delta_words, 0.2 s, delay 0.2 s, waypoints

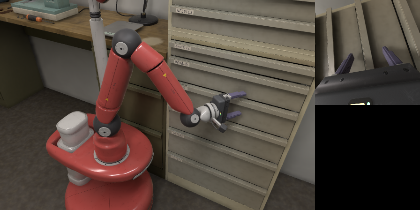R 325 577 803, 93 0 37, 0 100 0, 85. Camera 1301, 0 59 81, 100 1 0

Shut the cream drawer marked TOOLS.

R left 42 up 12 near 77 tipaway 0 open 25
